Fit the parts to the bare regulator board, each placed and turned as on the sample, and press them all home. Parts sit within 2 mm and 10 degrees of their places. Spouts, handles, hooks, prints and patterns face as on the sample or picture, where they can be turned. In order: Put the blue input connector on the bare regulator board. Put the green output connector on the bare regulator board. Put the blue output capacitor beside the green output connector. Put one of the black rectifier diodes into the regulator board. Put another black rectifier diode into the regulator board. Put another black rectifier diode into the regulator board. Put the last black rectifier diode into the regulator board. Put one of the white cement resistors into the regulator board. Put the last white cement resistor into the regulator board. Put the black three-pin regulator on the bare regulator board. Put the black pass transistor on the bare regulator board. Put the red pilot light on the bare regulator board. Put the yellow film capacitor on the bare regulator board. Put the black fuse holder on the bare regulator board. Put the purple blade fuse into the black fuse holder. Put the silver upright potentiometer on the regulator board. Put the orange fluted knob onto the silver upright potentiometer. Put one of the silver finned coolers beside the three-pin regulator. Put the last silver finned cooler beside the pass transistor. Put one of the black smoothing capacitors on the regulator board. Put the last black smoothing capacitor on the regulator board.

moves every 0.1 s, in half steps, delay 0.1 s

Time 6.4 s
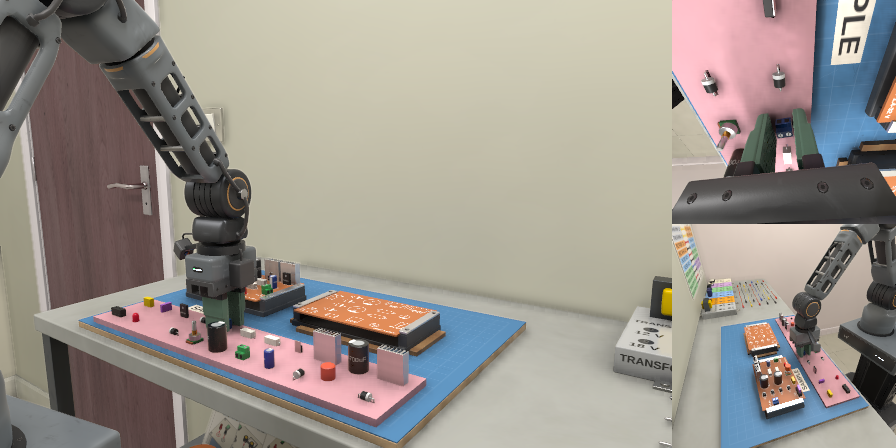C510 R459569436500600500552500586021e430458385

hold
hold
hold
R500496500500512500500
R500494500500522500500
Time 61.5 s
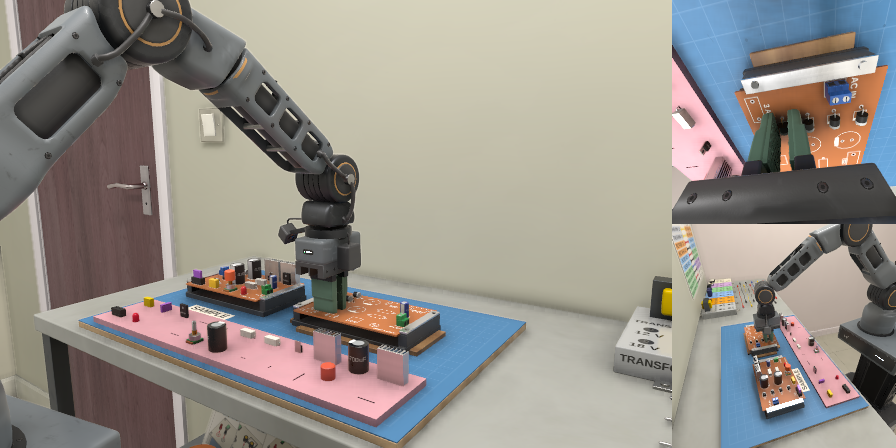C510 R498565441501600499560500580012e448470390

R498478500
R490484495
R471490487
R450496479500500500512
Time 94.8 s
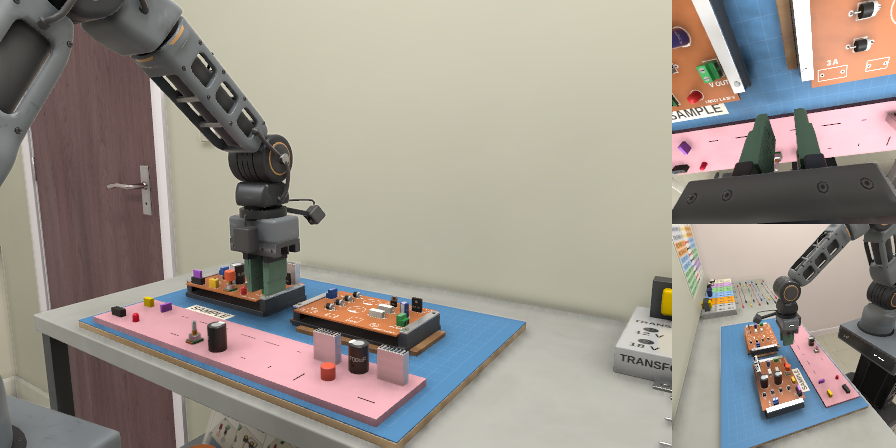C510 R471558443501600500580499440024e433459385

R360508513
R362516513
R370530512
R382538511
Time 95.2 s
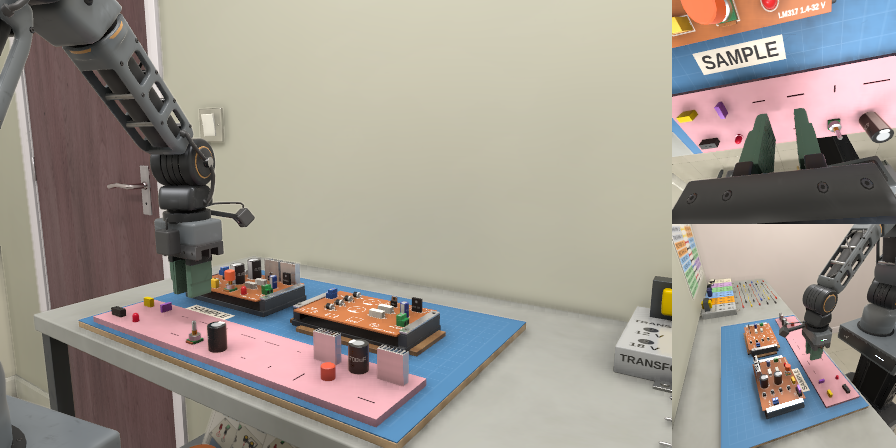C510 R442559445501600500580499440024e421456383

R413532508
R445522507
R476512504
hold
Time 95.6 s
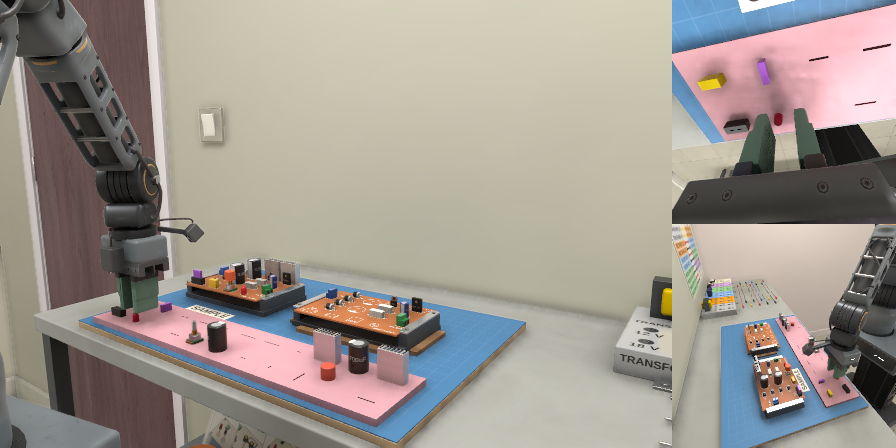C510 R423566447501600500580499440024e415457387

hold
R500500500
hold
R500504500
R500508500500500500492
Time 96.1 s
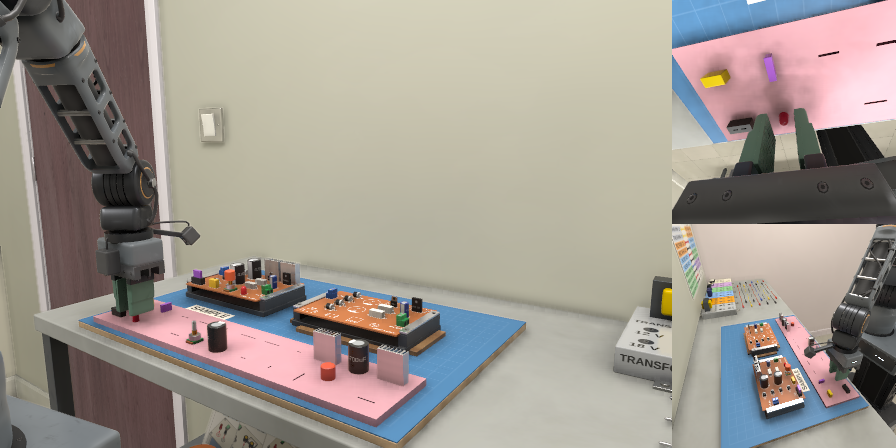C510 R422566447501600500580500440024e415457387

R500514500
R500516500
R500514500
R500508500
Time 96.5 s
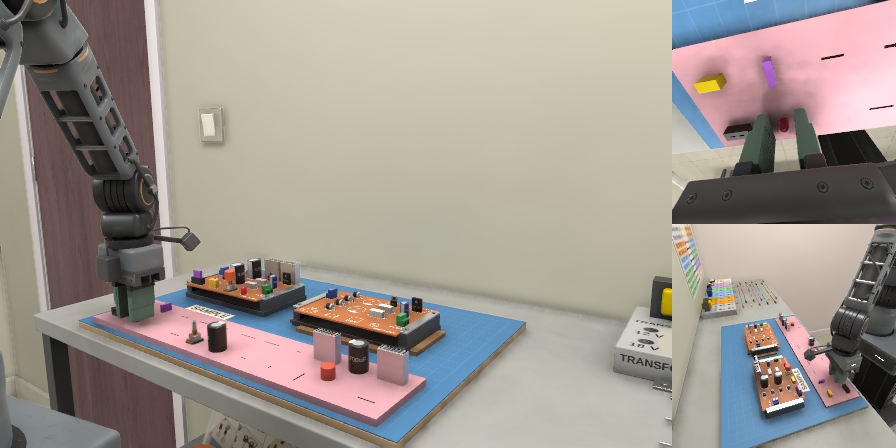C510 R422569447501600500580500440021e415458389

R500504500
hold
R500500500
R500500500500500500484
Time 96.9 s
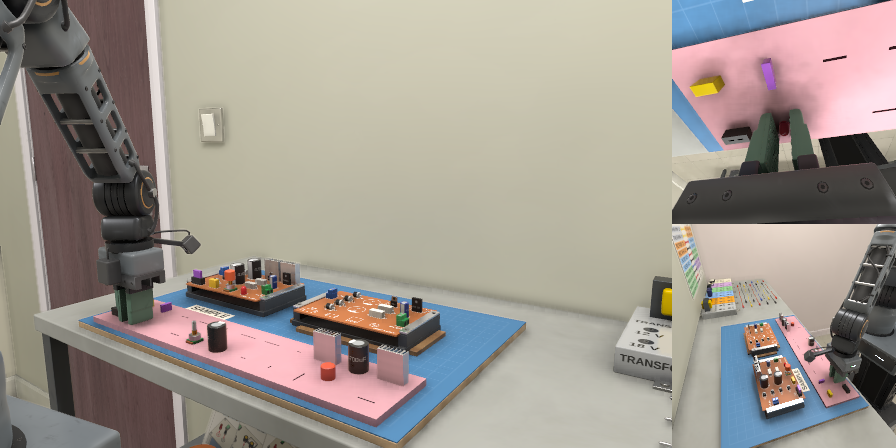C510 R422570447501600500580500440016e415458390

hold
hold
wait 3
R500494500
R500488500
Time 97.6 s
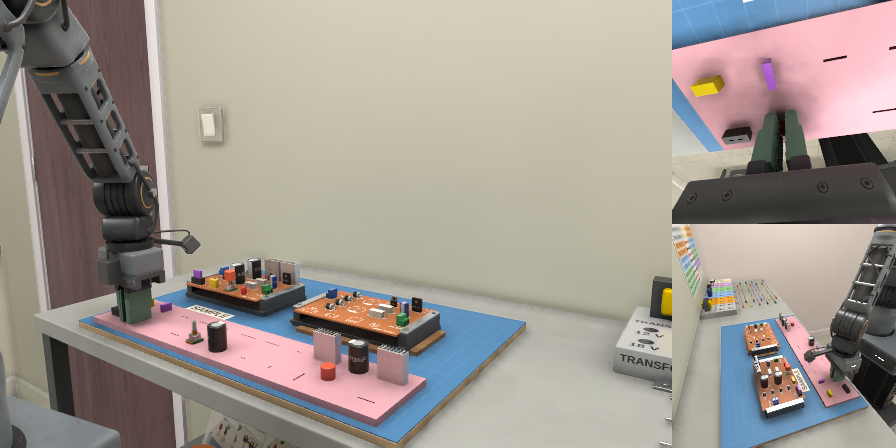C510 R422570447501600500580500440008e415458390

R500482500
R500474500
R500462500
R500456500
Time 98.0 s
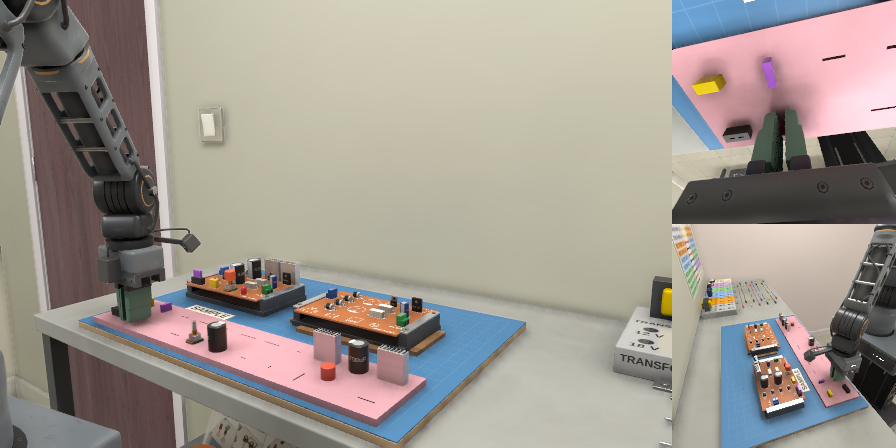C510 R422569447501600500580499440008e415458389

R500474498
hold
hold
hold
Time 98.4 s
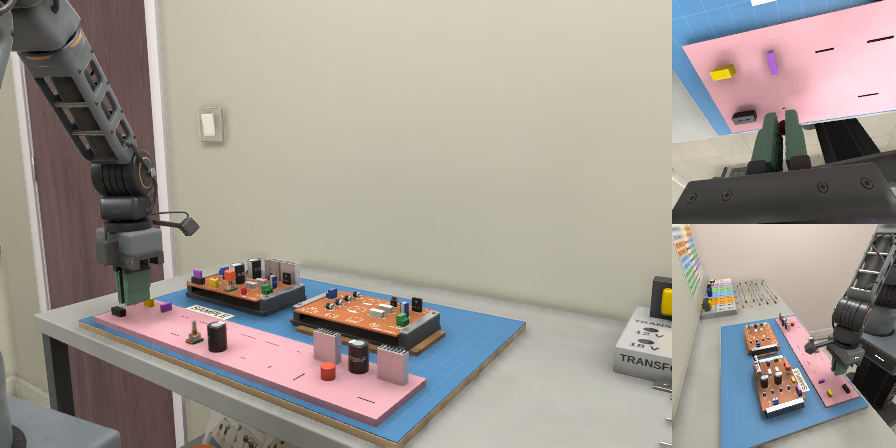C510 R422563447501600500580500440008e415456385

hold
R515494495
R533490491
R562490484
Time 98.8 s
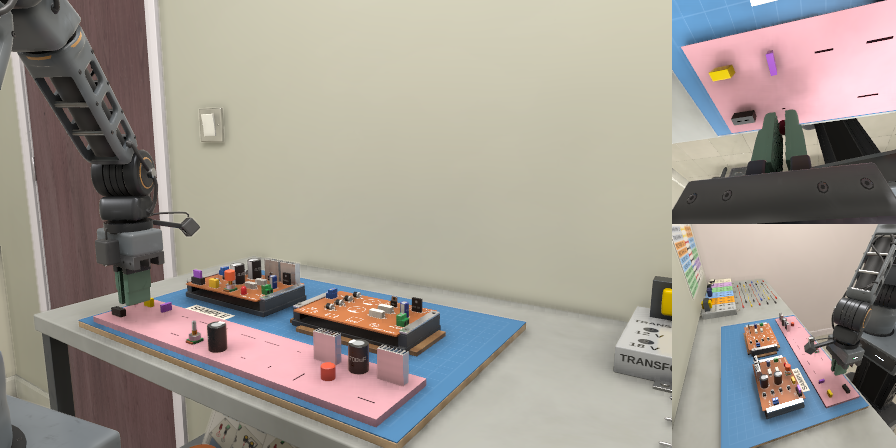C510 R423562447501600500580499440008e415456384

R588496478
R607500474
R617502471
R621500470
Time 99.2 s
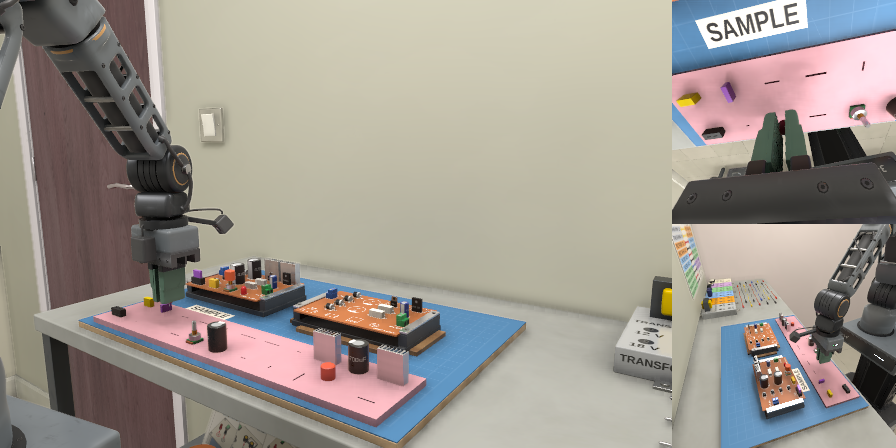C510 R440561443500600500580500440008e421455382

R621500470
R621500470
R623500470
R623500472
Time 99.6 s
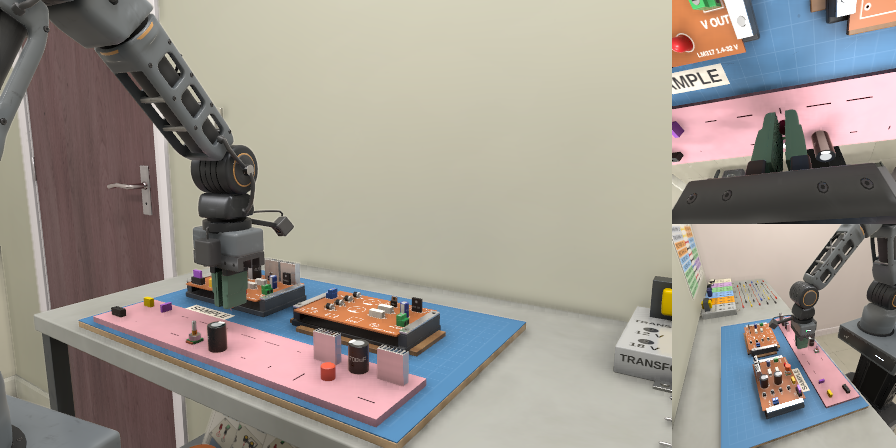C510 R465561436500600500580500440008e430457381

R623500472
R623502470
R621502470
R615500473
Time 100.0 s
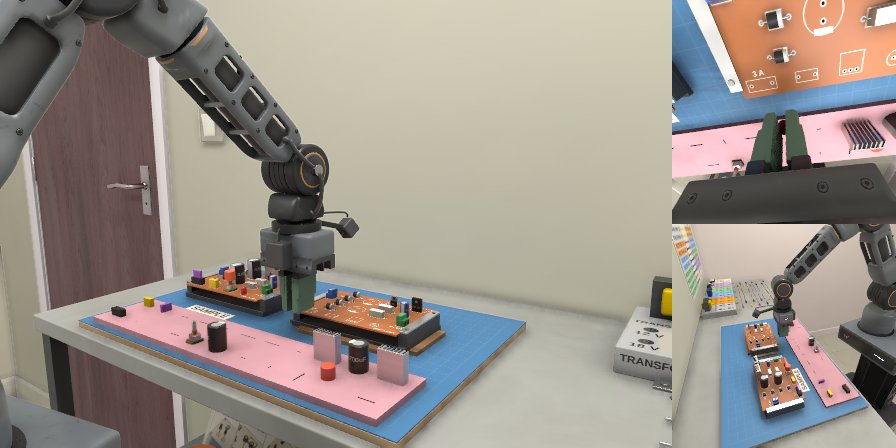C510 R490561430500600500580500440008e442461381

R605502476
R576506481
R547508488
R520506496
